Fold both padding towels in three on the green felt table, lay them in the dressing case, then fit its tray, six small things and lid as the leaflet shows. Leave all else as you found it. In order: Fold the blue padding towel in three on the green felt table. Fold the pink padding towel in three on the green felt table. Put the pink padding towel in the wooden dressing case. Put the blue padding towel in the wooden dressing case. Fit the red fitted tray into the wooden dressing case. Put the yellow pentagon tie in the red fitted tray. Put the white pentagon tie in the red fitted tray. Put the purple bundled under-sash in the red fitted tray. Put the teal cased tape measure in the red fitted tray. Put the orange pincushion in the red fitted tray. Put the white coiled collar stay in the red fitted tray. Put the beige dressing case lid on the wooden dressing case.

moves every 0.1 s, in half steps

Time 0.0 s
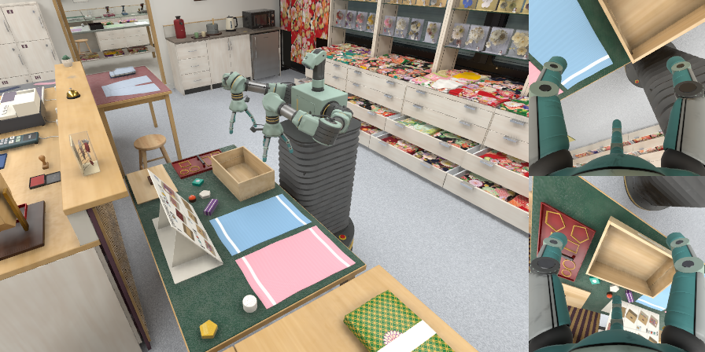C533 R454674655500600500549500413142t500418647i571541647m429541647e440634721 L497678587500600500451500587142t500582647i571459647m429459647e550634543

R501498502 L501498502
B500502500
B501508500
B503517500
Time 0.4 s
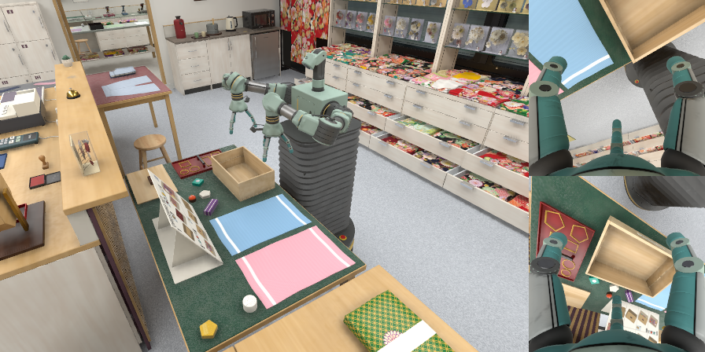C533 R454674654500600500549500413142t500418647i571541647m429541647e440634719 L497678586500600500451500587142t500582647i571459647m429459647e550634542

B505526500
L506500490 B506534500
B507541500
B508548500
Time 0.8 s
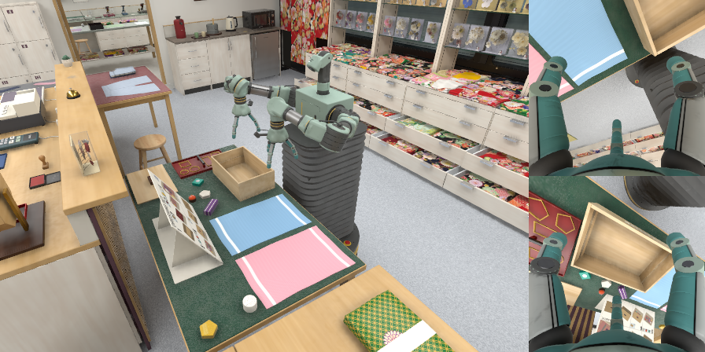C533 R458675641500600500549500413142t500418647i571541647m429541647e445634706 L502679573500600500451500587142t500582647i571459647m429459647e555634529

B509554500
B510559500
B510563499
B511567499
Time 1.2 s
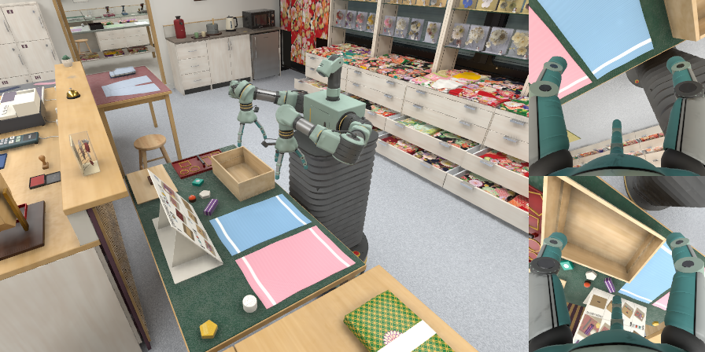C533 R468674615500600500549500413142t500418647i571541647m429541647e453634684 L511678547500600500451500587142t500582647i571459647m429459647e563634506

B511569500
B512570500
B512570500
B511569500
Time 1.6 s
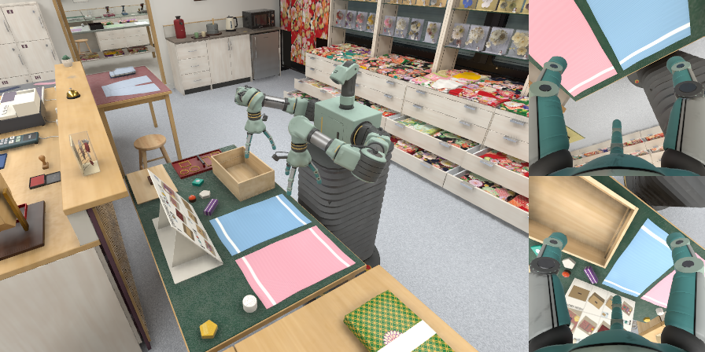C533 R477674590500600500549500413142t500418647i571541647m429541647e464635656 L520679522500600500451500587142t500582647i571459647m429459647e573634478

B511567500
B511564500
B510560500
B509555500
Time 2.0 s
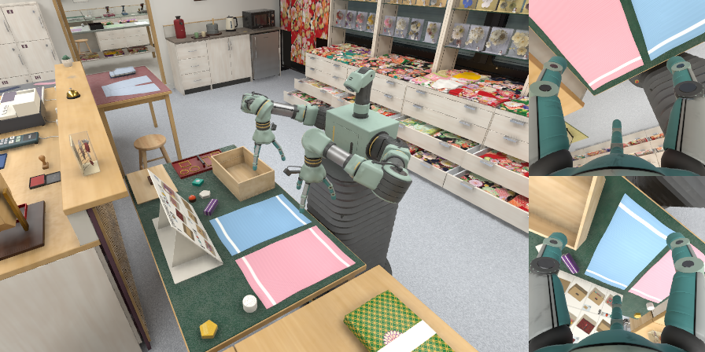C533 R488674560500600500549500413142t500418647i571541647m429541647e473634630 L531679492500600500451499587142t500582647i571459647m429459647e583634452

B508549500
R501498506 B507542500
B506534500
B505526500
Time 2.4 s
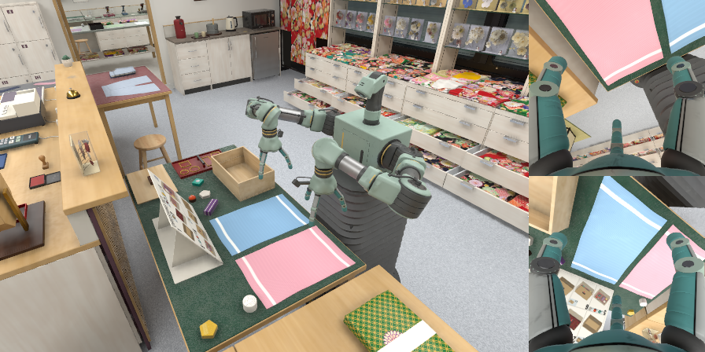C533 R494674544500600500549500413142t500418647i571541647m429541647e480635613 L537679476500600501451499587142t500582647i571459647m429459647e589634435

B503518500
B501510500
hold
hold
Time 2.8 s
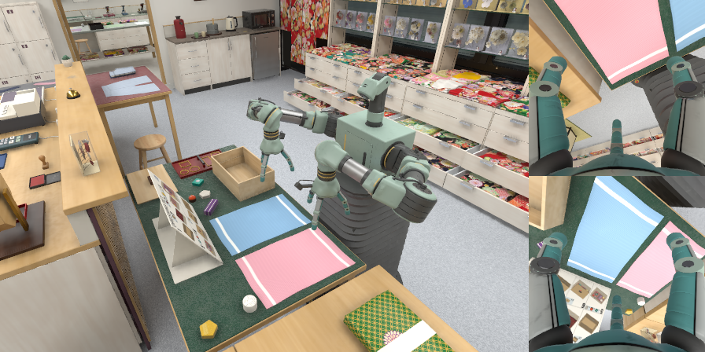C533 R495674541500600500549500413142t500418647i571541647m429541647e481635608 L538679473500600500451500587142t500582647i571459647m429459647e590634430

hold
hold
hold
hold
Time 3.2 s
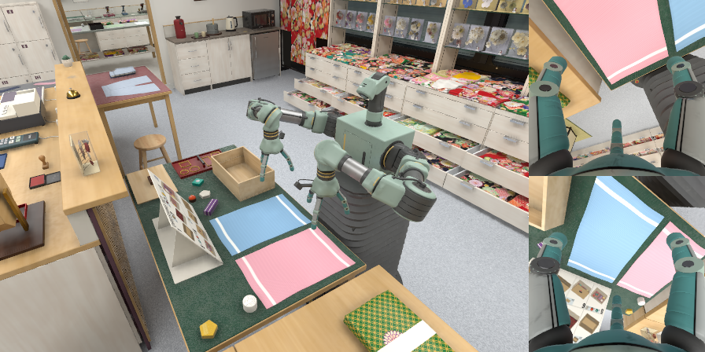C533 R495674541500600500549500413142t500418647i571541647m429541647e481634607 L538679473500600500451500587142t500582647i571459647m429459647e591634430

hold
hold
hold
R495504503500490500500t500508500i493496500m507496500 L492502506500498500500t500492500i493504500m507504500
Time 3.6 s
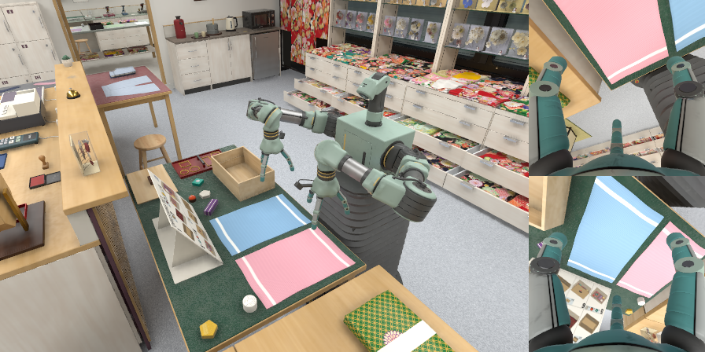C533 R495674541500600500549500413142t500418647i571541647m429541647e481634607 L538679474500600500451500587142t500582647i571459647m429459647e591634430

R489510501500480500500t500512500i490494500m510494500 L483508511500496500500t500488500i489506500m511506500
R481516503500468500500t500511500i490494500m510494500 L471516514500494500500t500489500i490506500m510506500
R477520503500460500500t500509499i491495499m509495499 L466518517500492500500t500491500i491505500m509505500
R475522504500456500500t500506500i491495500m509495500 L462520519500490500500t500494500i490506500m510506500
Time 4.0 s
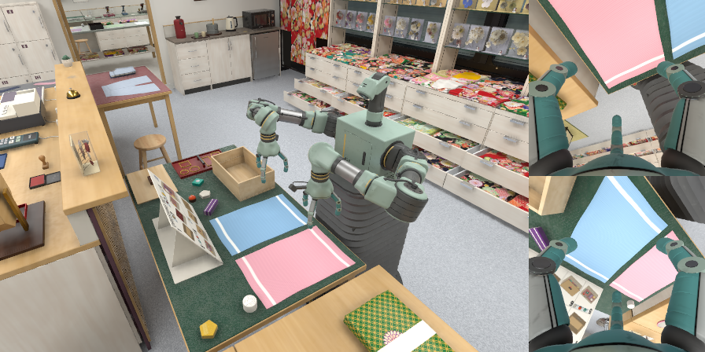C533 R491678541500600500566500425118t500432647i558533647m442533647e481635609 L533682476500600500447500585119t500568647i558466647m442466647e586636431

R475522504500454500500t500505500i491495500m509495500 L462520522500492500500t500495500i490506500m510506500
R475522504500454500500t500505500i490494500m510494500 L461520520498492501500t500495500i491505500m509505500
R474524502498454501500t500507500i490494500m510494500 L461520520498492501500t500493500i490506500m510506500
R474524502498456501500t500508500i490494500m510494500 L462520519500490500500t500492500i490506500m510506500
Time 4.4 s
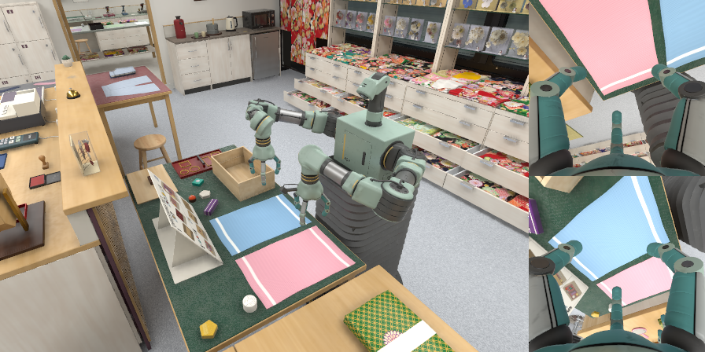C533 R486683542500600500585500447096t500440647i546527647m454527647e481636610 L525686479500600500443500582096t500561647i547473647m453473647e579638435

R474524502498456501500t500508500i490494500m510494500 L462522519501490502500t500492500i490506500m510506500
R475522504500454500500t500508500i490494500m510494500 L462522519501490502500t500492500i490506500m510506500
R474522502500454500500t500508500i490494500m510494500 L461520520501492502500t500492500i490506500m510506500
R474522502501454502500t500509500i489494500m511494500 L462520519500492500500t500492500i489506500m511506500
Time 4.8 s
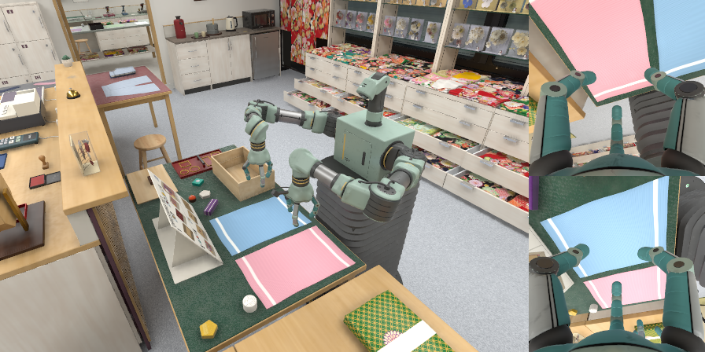C533 R481687542501600500596499474072t500449647i535520647m465520647e481638612 L518690483500600501438500579072t500551647i535480647m465480647e572640438

R474522502501454502500t500510500i489494500m511494500 L462520519498492501500t500491500i489506500m511506500
R475524504500454500500t500512500i495497500m505497500 L462520519498490501500t500488500i495503500m505503500
R475522504498456501500t500512500i496498500m504497500 L462520519500490500500t500488500i496503500m504503500
R474524502498456501500t500512500i498499500m502499500 L461520520500490500500t500487500
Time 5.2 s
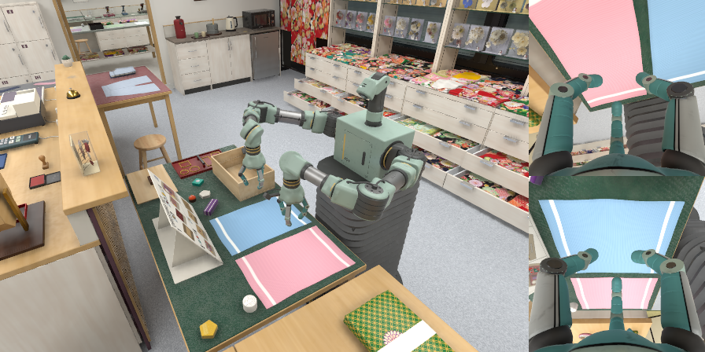C533 R476692542500600500600500502051t500463647i528516647m472516647e481639612 L510694486501600500433500575051t500538647i527484647m473484647e566643443

R476522501498454501500t500502500i494497499m506497499 L462520519501492502500t500498499i495503499m505503499
R476524501500454500500t500504498i491495497m509495497 L462520519501492502500t500495498i491505497m509505497
R476522501500454500500t500502499i498499499m502499499 L462520519500492500500t500498499i498501499m502501499
R474522502501454502500t500507498i496498498m504498498 L462520519500490500500t500492499i496502498m504502498
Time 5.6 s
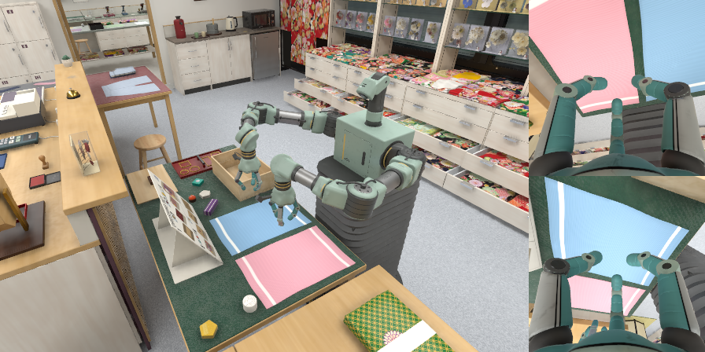C533 R471697542501600500595499531038t500468646i522513645m479512645e480640612 L503698489501600500430500571038t500532646i522488645m478488645e560645447

R474522502501454502500t500501501i505503502m495503502 L462520519498490501500t500490498i493504497m507504497
R474524502500454500500i501500500m499500500 L462522519499490503500t500501501i502498501m498498501
R476524501500456500500t500499501i504502501m496502501 L462520519499492503500t500503501i506496502m494496502
R476522501500456500500 L462520519500492500500t500504502
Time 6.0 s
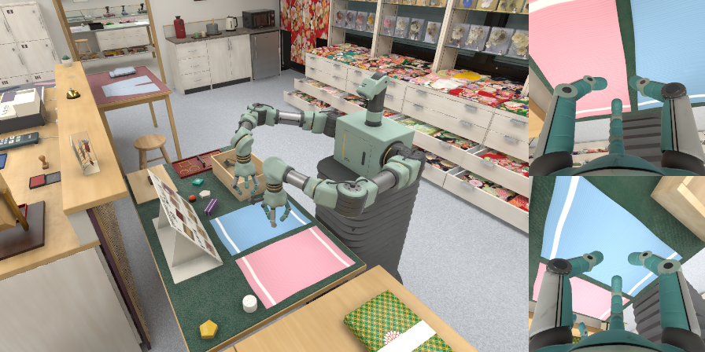C533 R466701543501600500584499554041t500469646i523514646m477513646e480641612 L496702492500600500426500567037t500529646i521488645m479488645e554648453

R476522501498454501500 L462520519500492500500
R476522501498454501500m498501501 L462520519500490500500
R474522502498454501500i501501501 L464520518501490502500
R474522502501454502500 L462520519501492502500
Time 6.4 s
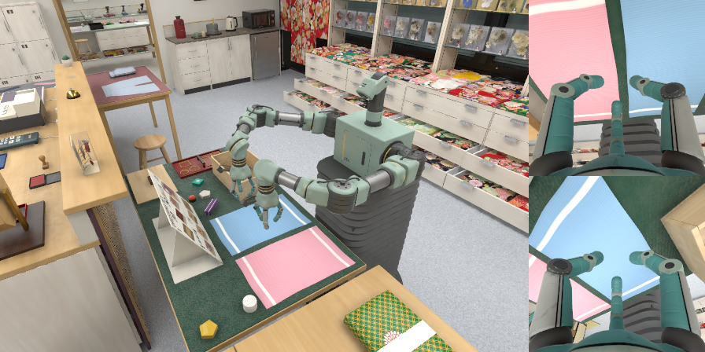C533 R460706543500600500562500578044t500470646i526515646m474515647e480643611 L488707496500600500422500562044t500530647i526485646m474485646e549650459

R476522501500454500500 L463520516501492502500e468522543
R478522500500454500500 L462520517498492501500e471526546
R476524501500454500500 L463520516498490501500e471524548
R475522499501454502500 L462520519500490500500e472516552
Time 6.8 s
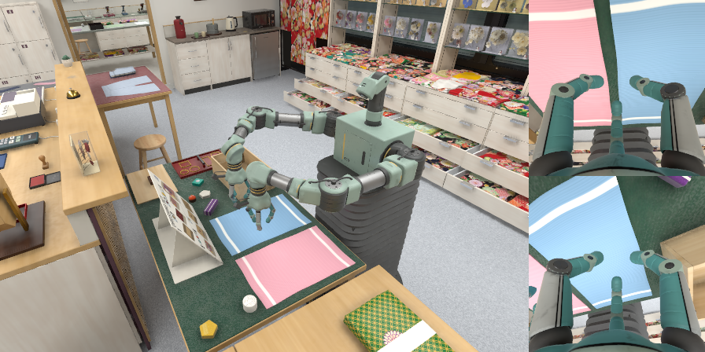C533 R455711543501600500537500593045t500470646i526515647m474515647e479644610 L480711499500600500418501558044t500530647i526485646m474485646e544654467

R476524501501456502500 L464520518501490502500
R476522501500456500500 L464520518501492502500
R476520501500458500500 L466518517501492502500
R482516500498464501500 L473516513500494500500
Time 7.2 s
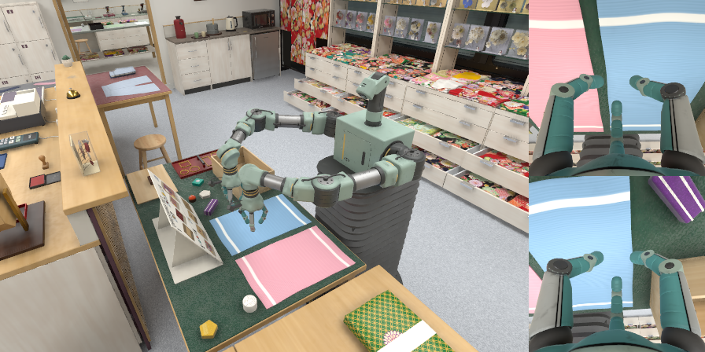C533 R450715543501600500511500599045t500470646i526515647m474515647e479646607 L473715503500600500415500553044t500530647i526485646m474485646e540656476

R489510501498474501500 L482510509498494501500
R496504500 L491504504
hold
hold
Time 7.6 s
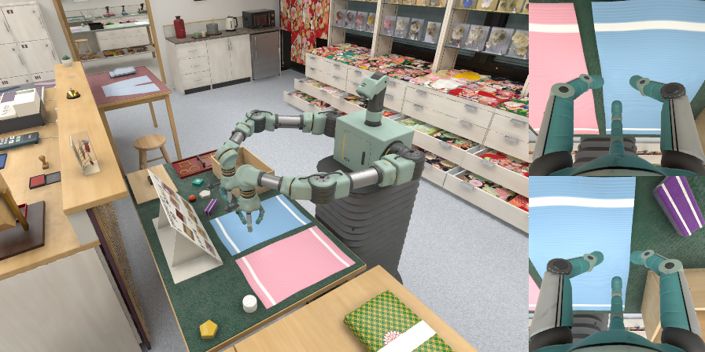C533 R449717543501600500502500600045t500470646i526515647m474515647e479647607 L471716504500600499414500551044t500530647i526485646m474485646e538657480

R504496500501500502500
R503496501
hold
hold
hold
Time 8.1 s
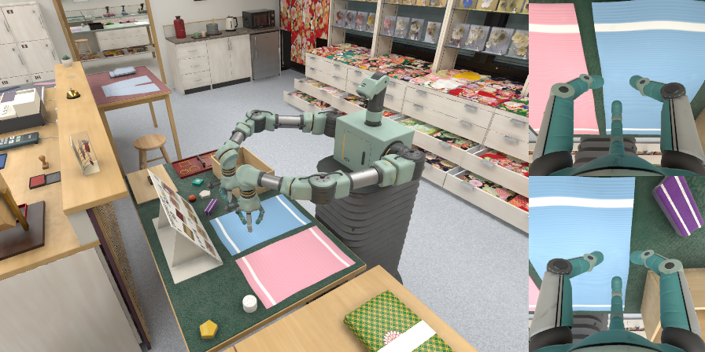C533 R449717544500600500502500600045t500470646i526515647m474515647e479647607 L471716503500600499414500551044t500530647i526485646m474485646e538657480

R504496498 L506496499
R506494499 L508494498
hold
R506494499
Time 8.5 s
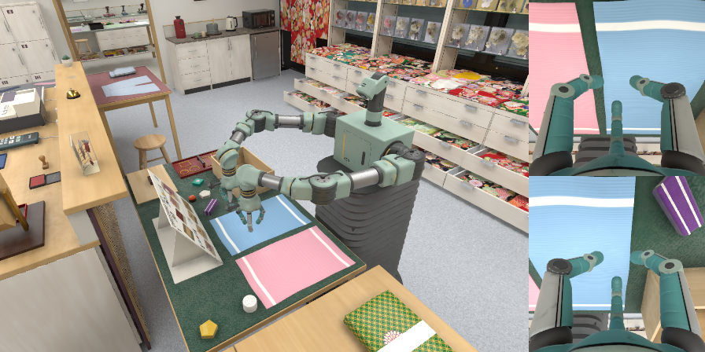C533 R449716543500600500502500600045t500470646i526515647m474515647e479647607 L471716503500600499414500551044t500530647i526485646m474485646e538657479

hold
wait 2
Lt500496502i497502501m495497501
hold
Lm495497500
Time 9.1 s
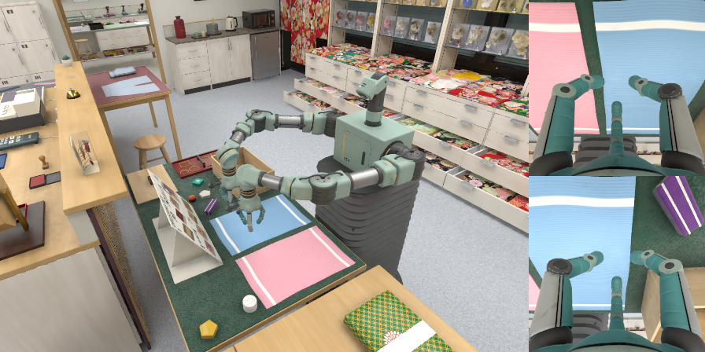C533 R449716543500600500502500600045t500470646i526515647m474515647e479647607 L471716503500600499414500551043t500527648i524486647m471483647e538657479

Lt500494500i497502501m495497500
Lt500493500i497502501m495497500
Lt500493499i497502501m495497500
Lt500492499i497502501m495497500
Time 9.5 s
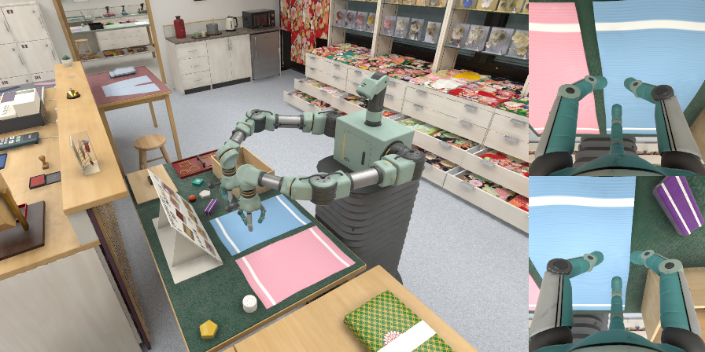C533 R449716543500600500502500600045t500470646i526515647m474515647e479647607 L471716503500600499414500551040t500520648i521488648m466480647e538657479

Lt500494498i496502500m495497500
Li495503499
Lt500498499i495503499
Li495503499
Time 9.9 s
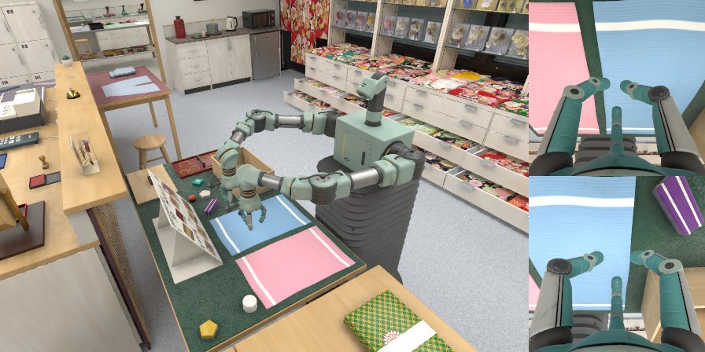C533 R449716543500600500502500600045t500470646i526515647m474515647e479647607 L471716503500600499414500551036t500514647i517490648m461478647e538657479

Li495503499
hold
Rt500504501i497498501m496503500
hold
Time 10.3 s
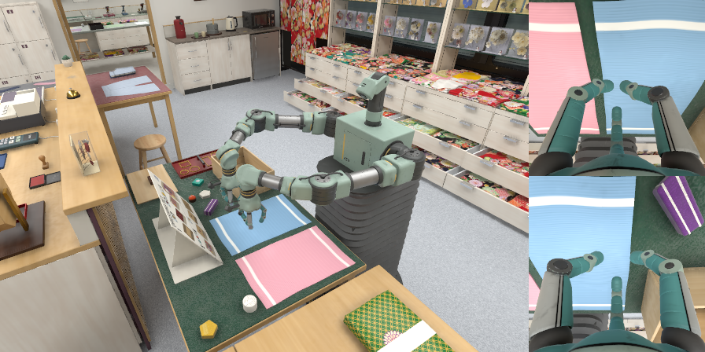C533 R449716543500600500502500600044t500470647i526515647m473515647e479647607 L471716503500600499414500551033t500514646i512493647m461477647e538657479

Rt500504502m495503500
Rt500504501i497498501m495503500
Rt500504501i497498501m495503500
Rt500506500i497498501m495503500
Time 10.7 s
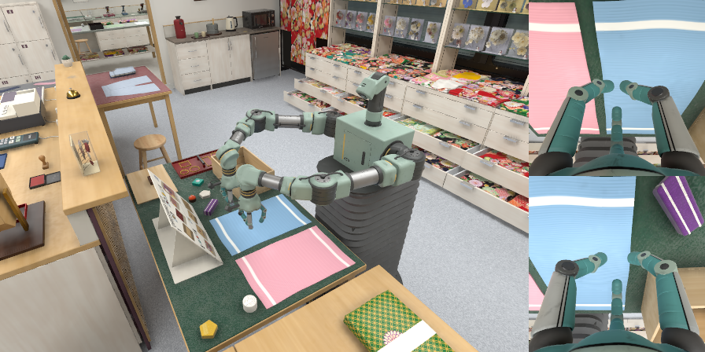C533 R449716543500600500502500600043t500475648i523513648m468519647e479647607 L471716503500600499414500551032t500514646i512493647m461477647e538657479

Rt500506500i496498500m495503500
Rt500507499i495497499m495503500
Rt500507499i495497499
Rt500505499i495497499
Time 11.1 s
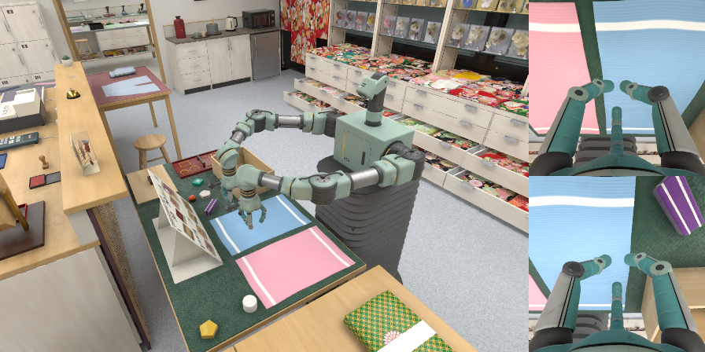C533 R449716543500600500502500600038t500483648i518510648m462522647e479647607 L471716503500600499414500551032t500514646i512493647m461477647e538657479

Rt500503499i495497499
Ri496497499
Ri497498499
hold
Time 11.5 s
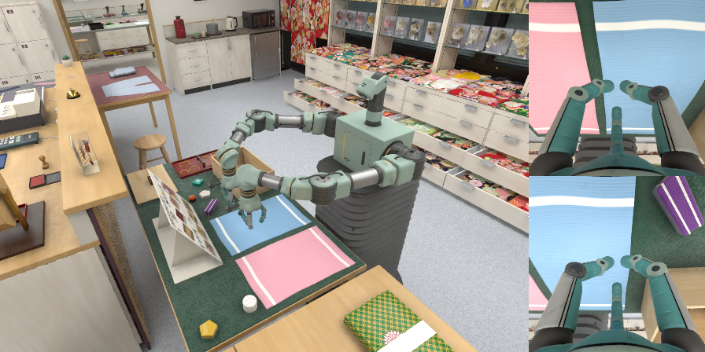C533 R449716543500600500502500600033t500486647i513507647m461523647e479647607 L471716503500600499414500551032t500514646i512493647m461477647e538657479

R503500501 L504500500
R504516500 L507516501
R504536500 L507538501
R506558499 L509560500502500499500
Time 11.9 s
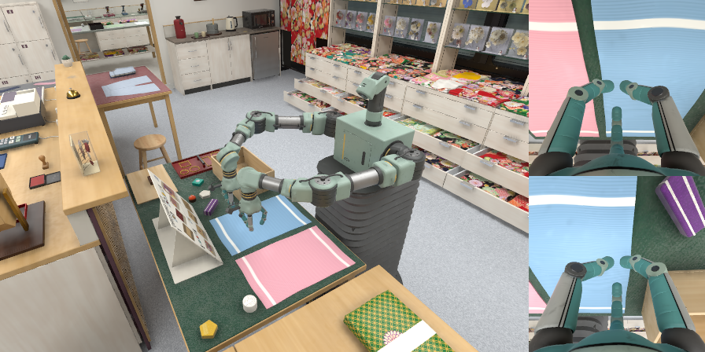C533 R449721543500600500502500600032t500486647i512507647m461523647e479648607 L472720504500600500414500551032t500514646i512493647m461477647e538659479

R506570499502498499500 L508572498
R506564499 L506564499
R506550499 L504552500
R504536500 L505536502
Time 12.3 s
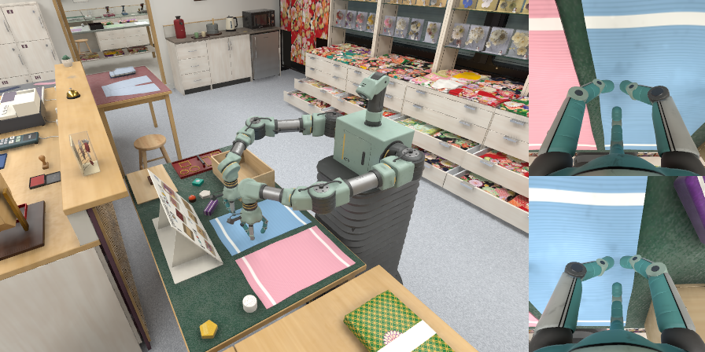C533 R450732543501600501501499600032t500486647i512507647m461523647e479655606 L472732503501600500414501551032t500514646i512493647m461477647e538666480

R504528500 L505528502
R503516501 L504516500
hold
hold
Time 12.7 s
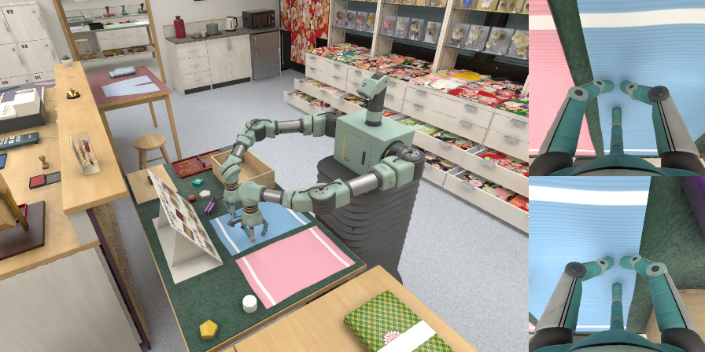C533 R450735543500600501501499600032t500487647i512507647m461523647e479658605 L472735504500600500414500551032t500514646i512493647m461477647e539669480

Rt500504500i496498500m504498500 Lt500496500i496502500m504502500
Rt500505500m504497500 Li495503500
Ri496497500 Lt500495500m505503500
Rt500505500i495497500m505497500 Lt500495500i495503500m505503500
Rt500505500m505497500 Lt500495500i495503500m505503500
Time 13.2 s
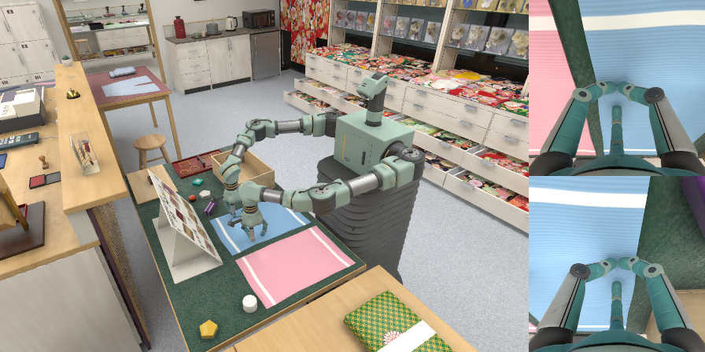C533 R450735543500600501501499600024t500491647i509505647m464520647e479658605 L472735503500600500414500551024t500509647i508495647m464479647e538669480

Rt500505500i495497500 Lt500495500i495503500m505503500
Rt500506500i500499500m505497500 Lt500494499i499501499m505503499
Rt500506499i500499499m505497499 Lt500494500m505503500
Rm505497500 Lt500494499m505503500
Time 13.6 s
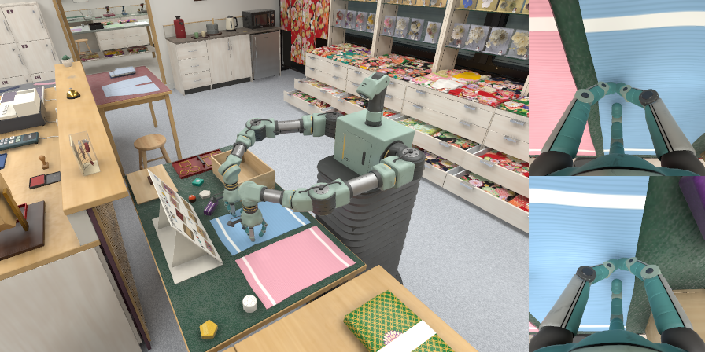C533 R450735543500600501501499600016t500496648i507505647m469517647e479658605 L472735503500600500414500551016t500505648i507496647m470483647e538669480

Ri500499499m505497500 Lm504502500
Rt500503499m505498500 Lm505503499
Rm505497499 Lm505503500
Rm505497499
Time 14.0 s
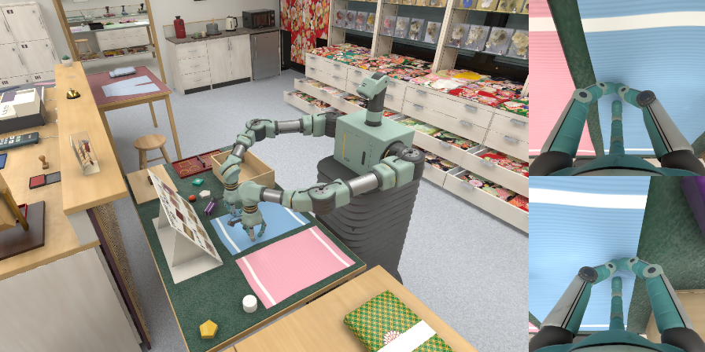C533 R450735543500600500501500600013t500497648i508506647m474515647e479658605 L472735504500600500414500551012t500503648i507494648m475486646e538669481

Rm505497500 L506502499m504502500
Rm504498500 Lm505503500
Rm504498500 Lm505503500
Rm505498500 Lm505503500
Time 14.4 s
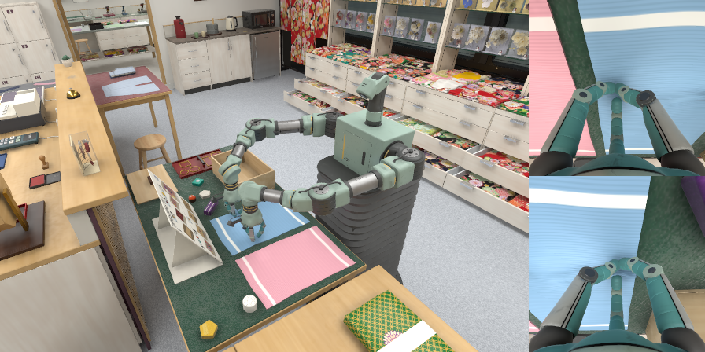C533 R450735543500600500501500600010t500498648i508506647m478512647e479658605 L472735504500600500414500551008t500504648i508494648m480488647e538669480

Rm505498500 Lm505503500
Rm505498500 Lm505503500
Rm505497500 Lm505503500
Rm504497500 Lm505503500
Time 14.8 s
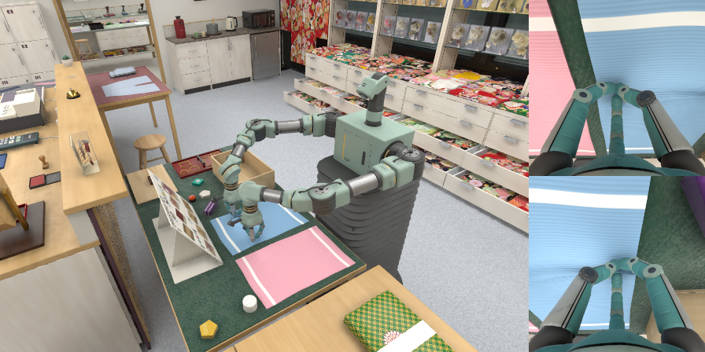C533 R450735543500600500501500600006t500498648i508506647m483510647e479658605 L472735504500600500414500551004t500504648i508494648m485492647e538669480

Rm504497500 Lm505503500
Rm505497500 Lm505503499
Rm505497500 Lm505503499
Rm506497500 Lm505503499
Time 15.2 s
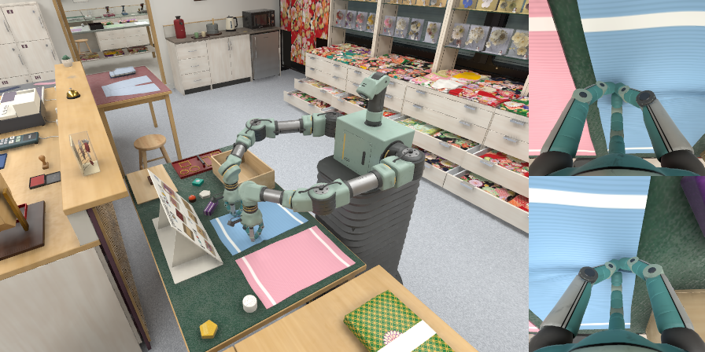C533 R450734543500600500501500600004t500497648i509506647m485508647e479658605 L472735504500600500414500551001t500504648i508494648m490494647e538669480

Rt500506497i494495497m506497497 Lm505503500
Rt500511494i489492493m511494493 Lm505503499
Rt500514491i484490490m516491490 Lm506503499
Rt500514492 Lm506504499
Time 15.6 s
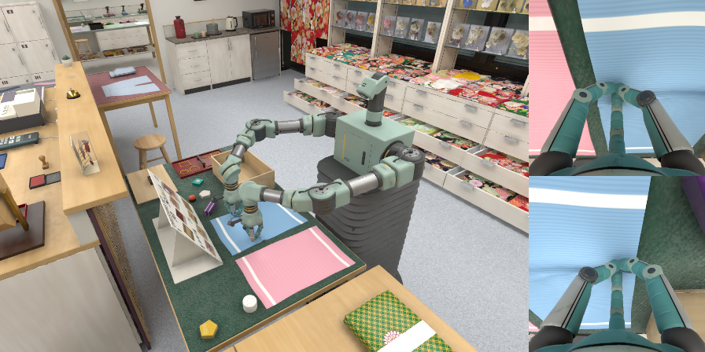C533 R450735543500600500501500600002t500498647i507506647m486508647e479658605 L472734504500600500414500551000t500504648i508494648m493496648e539669480

Ri486490491 Lm507504499
Lm507504498
Lt500491496i493505496m509505495
Lt500487493i488508493m514508491
Lt500484491i484510490m518510488
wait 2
L505494497
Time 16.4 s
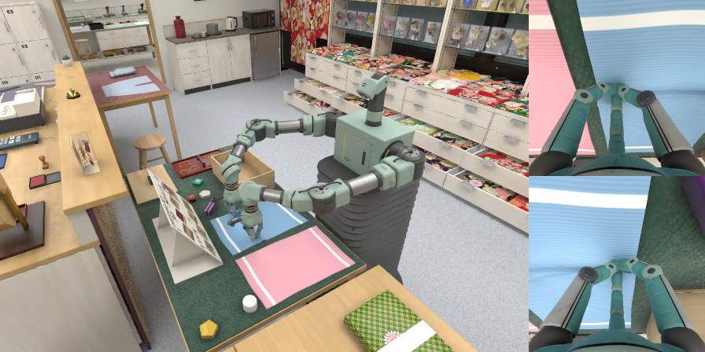C533 R450735543500600500501500600002t500498647i507506647m486508647e479658605 L472734504500600500414500551000t500504648i506494647m494496648e538669481

L505486497
L504478498
L502476499m517511488
hold
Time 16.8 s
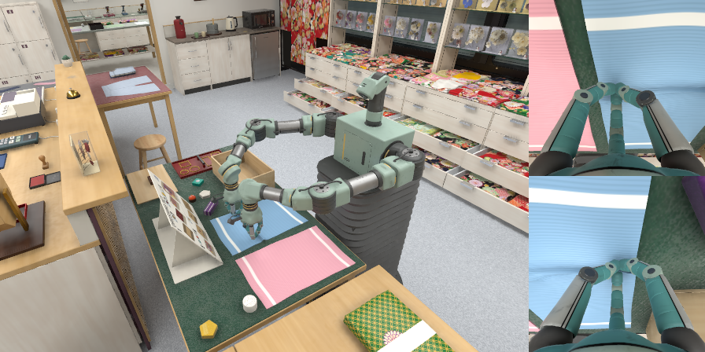C533 R450735543500600501501499600002t500498647i506507646m486508647e479658605 L472731503500600500414500551000t500504648i506494647m494495648e538667480

hold
Lt500500498i500502499m503502498
hold
Lt500498498i498503499m505504497
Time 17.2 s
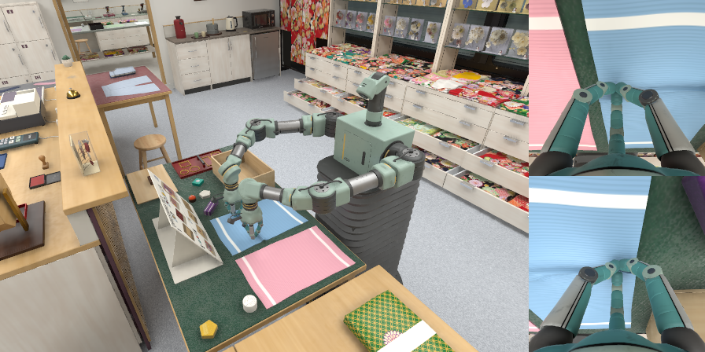C533 R450735543500600500501499600002t500498647i506507646m486508647e479658605 L472731504501600500414500551000t500506648i507495647m493495649e538666480

Lt500494496i493505496m509506494
Lt500504499i503499500m497498500
Lm497498500
hold
Lt500504500i503498500m497498500
